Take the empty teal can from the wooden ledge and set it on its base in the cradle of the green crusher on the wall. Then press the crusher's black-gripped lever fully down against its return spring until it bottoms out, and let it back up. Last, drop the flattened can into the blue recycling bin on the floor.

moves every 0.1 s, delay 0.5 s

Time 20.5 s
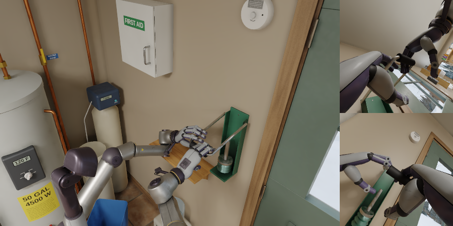C533 R533683445566549557538413531082t517501637i527597638m506602638r483604633 L535678461586507449514592536084t517499637i527399638m505398638r484398634

R514535510496501503500i499485502 L516528507506496494500
R514534511i498485502r500497501 L517527507506496495500i498523502
R514533511r500498501 L517527507505497496500i498524502
R514533511r500499500 L517526507504497496500i498525502
R514532510r500500499 L517526506504497496500i497526502
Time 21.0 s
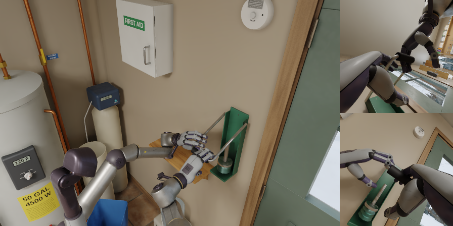C533 R536692447565550557539414532083t517501637i527599638m505602638r484600634 L538685465590503457520584550086t517499637i527396637m505398638r484398634

R514532510i498482502r500501500 L516525506504497497500i497527502
R510523506 L512518504
R509523506r500503500 L512519504
R509523506r500503500
Rr500503500 L512519504i498521502
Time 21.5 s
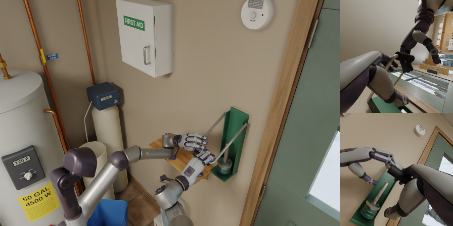C533 R538698449565551557539414532084t517501637i527601638m506602638r484599634 L540688467592500462523580556084t517499637i527398638m505398638r484398634

Rr500503500
Ri498482502r500504500
hold
Rr500504499
R509522506 L512518503t500503500i498520502m500496500r500497500
R506518503 L508514500499501501500t500509500i499513504m500491500r499491500
R503513501i498481502r500504499 L504508496496503504500t500513499i499511504m500486500r499487500
R501507498 L501501493495504505500i499511504
R498502496i498481501 L497496495496504504500i499506501m500494500
R497499495r500504500 L490493502497503502500i500501500
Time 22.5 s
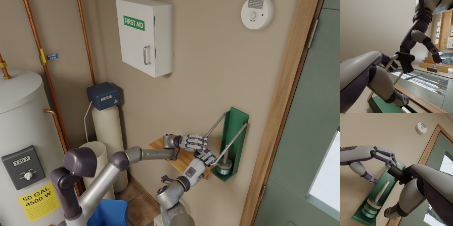C533 R539699450565551556539414532084t517501637i527603638m506602638r484601634 L541689467593499463524579557085t517500637i527397638m505398638r484397634

R496497495500500499500i499486500r500504500 L483492511497502501500i500496499
R495494494501500498500i499490501 L478494518496500500500i501491498
R494492493i499492501 L478499519494497499500i501488497
R492486491502500497500i499494501 L480504515490495499500i501489497
R491479490503500496500i499494501 L485507509486493499500i501492498
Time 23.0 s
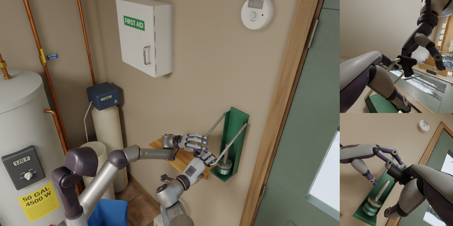C533 R538698449563555554542417536081t517501637i526595639m506602638r484602634 L538687465590504457519585549103t517512636i527401641m506384638r482385634

R490470489504500495500i499494501r500503499 L488509505484491499500
R490464490504500495500i500495500r500502499 L491509503484491500500
R492456491504500495500i500496500 L492509501483491500500
R495452494504500495500i500498500 L494509501483492499500
R498447496505500495500i500499500r500499500 L494509500484492499500
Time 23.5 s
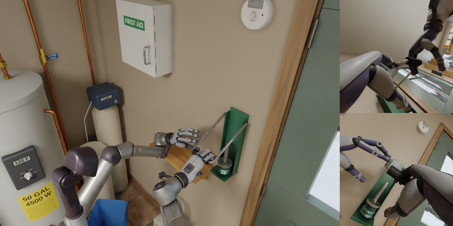C533 R535689447564554555541416535081t517501637i527596639m505602638r484603634 L528687474593497463517592536106t517512636i528387638m505384638r482385634

R502448500505500495500i500499500 L494509500484491500500
R505449504504500495500i500501500 L494509499484491500500
R509449508504500495500i500501500r500499501 L495509500484491499500
R513449512505500495500i500502500r500499501 L495509499483491499500
R517452515505500495500 L496508498483492500500
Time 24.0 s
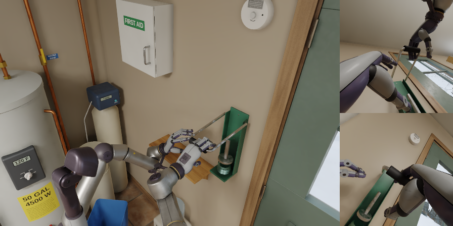C533 R532668444567547557536412531081t517501637i527596639m505602638r483604633 L524691476597487480515598510106t517512636i528385637m506384638r482385634

R521454518504500494500i500501500r500499500 L497508498483492500500
R523457520504500494500 L499509498484491499500
R526460522504500495500 L500509497484491499500
R527465523504500495500 L501509497483491500500
R526471522504500495500i500500499 L503509496483491500500
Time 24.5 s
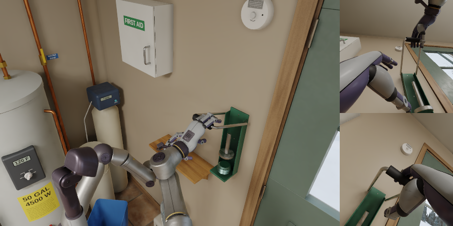C533 R537640448570538560529408524083t517501637i527599638m506602638r484603634 L520696477599484501516597482106t517512636i528385637m506384638r482385634

R526476522504500496500 L505510494483491500500
R523481521504500496500 L506509494484491499500
R522485519 L507509494484491499500
R520488517503500497500i500500501 L509510493483491500500
R516490514 L510510491483491500500
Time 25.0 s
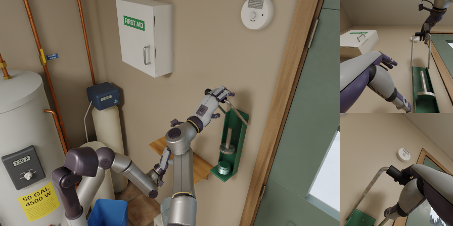C533 R551618460573529562522404519083t517501637i527601638m505602638r484602634 L520701476597487522522587455106t517512636i528385637m506384638r482385634

R513490512502500498500 L512510490484491500500
R510489510 L514510489484491500500
R501486501501500498500i500498500 L517511488483491500500
R489484490 L519511487483491500500
R478490480 L521512485483491500500
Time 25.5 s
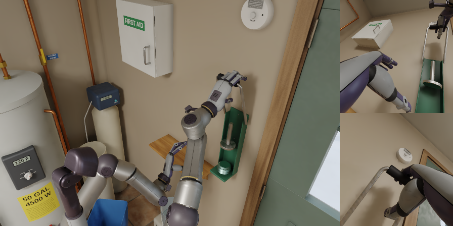C533 R564609470574523563518403515084t517501637i527603638m506602638r484602634 L524708473591496542533567433106t517512636i528385637m506384638r482385634

R471499476i500501500 L522512485483491500500
R471503474i500501500 L522511485484492500500
R473504477 L520510487485493500500
R476503479 L519509488487493500500
R479503482 L517508489488494500500
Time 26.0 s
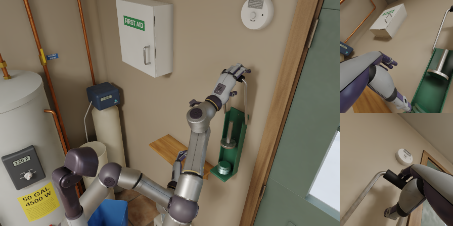C533 R561603469575521563516402513083t517501637i527601638m505602638r484602634 L533714466583511555546543422106t517512636i528385637m506384638r482385634

R483503485 L514508490490495500500
R486502488 L512507492491496499500
R492501493 L510506494493497499500
L507503496495497500500
L505502497
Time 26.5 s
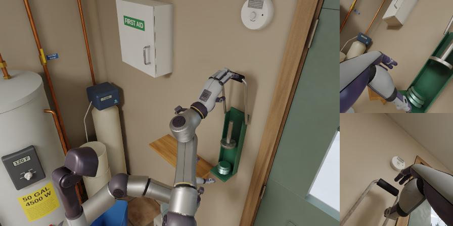C533 R548604457575520563515402513084t517501637i527601638m506602638r484602634 L543720459575525561557523421106t517512636i528385637m506384638r482385634

L502501499499500500500
hold
hold
L506502505501500499500
L513505511502500497500
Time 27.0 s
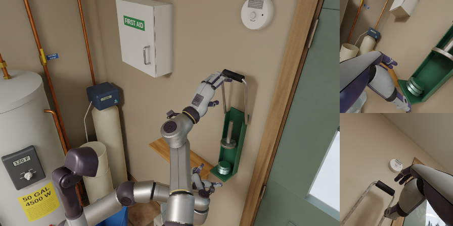C533 R543605453575520563515402513084t517501637i527601638m505602638r484602634 L548723456570534562562512423106t517512636i528385637m506384638r482385634

L519508516504500496500
L521509518505500495500
L521509518504500495500
L520507517504500495500
L518506515503501496500
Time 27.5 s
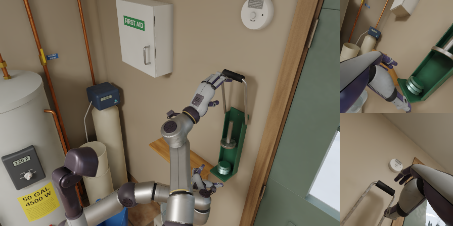C533 R543605453575520563515402513084t517501637i527601638m505602638r484602634 L550724457571533562562512423106t517512636i528385637m505384638r482385634

L516505514503501497500
L513503513
L512502510502500499500
L509501508
L507502506501500499500
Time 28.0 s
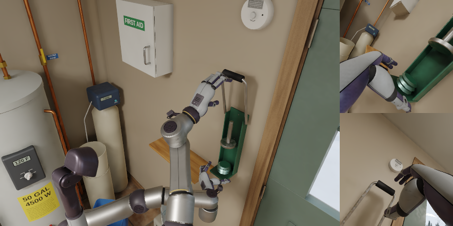C533 R543605453575520563515402513084t517501637i527601638m505602638r484602634 L561728466573522564564512424106t517512636i528385637m505384638r482385634

hold
hold
L501500500
L501500500
hold
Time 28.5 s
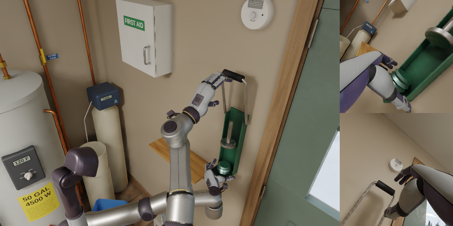C533 R543605453575520563515402513084t517501637i527601638m505602638r484602634 L568729473574518565564512424106t517512636i528385637m506384638r482384634

Lt501497500i500497499m500505500
Lt502492502i500499500m500508501
Lt502483503i499507502
Lt501487503i499507503m500504502
Lt500486502i499507502m500504501
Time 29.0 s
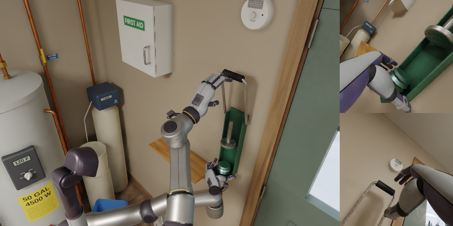C533 R543605453575520563515402513084t517501637i527601638m505602638r484602634 L568729473574517565564512424106t517512636i528385637m506384638r482384634

Lt501486502i499507502m500504502
Lt501486501i499507502m500505501
Lt502486501i499507502m500505501
Lt502486500i499507501m500506500
Lt502486499i499508501m500506500
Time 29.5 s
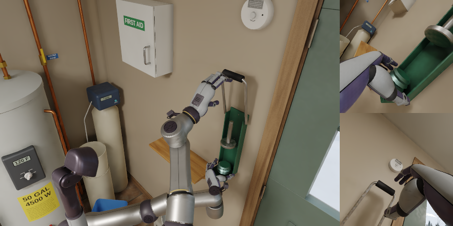C533 R543605453575520563515402513084t517501637i527601638m506602638r484602634 L568729473574517565564512424088t519496639i528391639m505392640r482384634

Lt501486499m500505501
Lt500486499i499508501m500504501
Lt499487499i499508501m500504501
L499499499m500506500
L497495497t501488499i499506501
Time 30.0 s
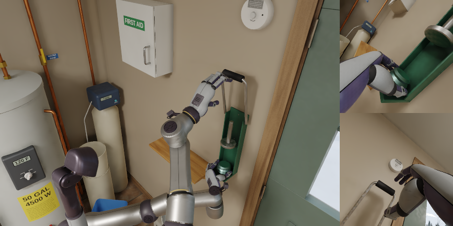C533 R543605453575520563515402513084t517501637i527601638m506602638r484602634 L568729473574517565564512424062t520479640i527399641m505401641r482384634

L494490494499500500500
L488489489498500502500
L482491484497500504500
L477493481496500504500
L475494479495500505500
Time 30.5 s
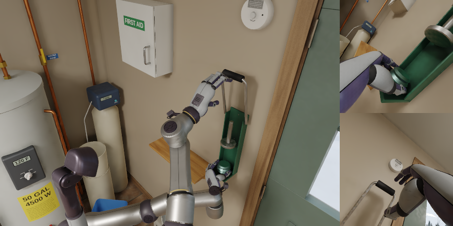C533 R543605453575520563515402513084t517501637i527601638m505602638r484602634 L568728472574517565564512424060t519477641i527398641m506404642r482384634

L476495480495499505500
L478495480496499505500
L482496484496500504500
L486496487497500503500
L491498493498500502500
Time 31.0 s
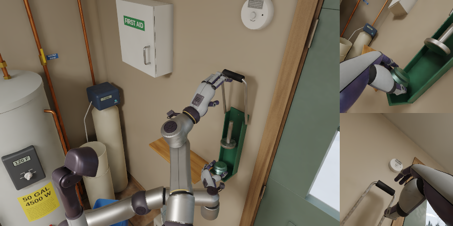C533 R543605453575520563515402513084t517501637i527601638m506602638r484602634 L559724465573524563563512423060t520477641i527397641m505404642r482384634

hold
L500500500
hold
L499500500500499501500
L490502504498498501500
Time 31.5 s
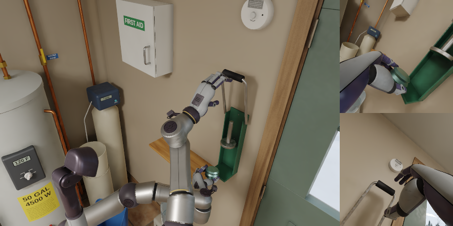C533 R543605453575520563515402513084t517501637i527601638m505602638r484602634 L549722456571533562562512422060t520477641i527397641m506404642r482384634

L479504509496496502500
L470506513494494503500
L463508515492493504500
L457510518491493504500
L454513520491492504500
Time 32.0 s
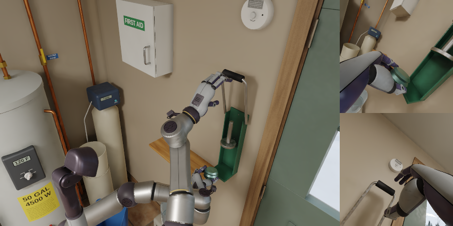C533 R543605453575520563515402513084t517501637i527601638m506602638r484602634 L547723456570535562563511423060t520477641i527397641m506404642r482384634

L454517520492492504500
L454520519492492504500
L454523519492492505500
L457525519493493504500
L458528518493494503500
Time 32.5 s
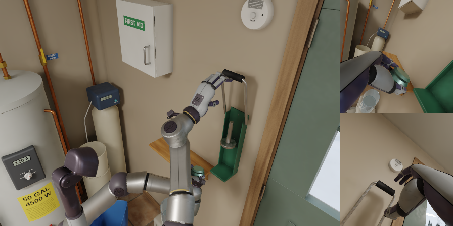C533 R543605453575520563515402513084t517501637i527601638m506602638r484602634 L526728465560548564571505430060t520477641i527397641m506404642r482384634

L459530518494495503500
L461533517495495503500
L462536516495495503500
L464537515496496503500
L465539515497497502500
